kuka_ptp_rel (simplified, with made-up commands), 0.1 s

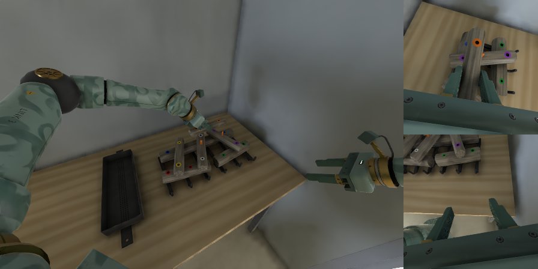R joints 105 64 -114 107 -77 38 -43, 522 -217 193, 34 61 -71, 87 -49 0, 66. L joints 106 41 -119 87 -94 31 -3, 639 179 175, 51 -42 -75, -64 -76 -1, 32. Torso joints 334. Base. Head 20 41. Camera 147 28 578, 71 25 -66, 34 -94 0

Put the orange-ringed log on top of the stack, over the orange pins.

L: PTP_REL {A1 -0.15, A2 -0.70, A3 -0.44, A4 0.59, A5 -2.24, A6 -0.58, A7 3.09}
L: GRIP(22.1)
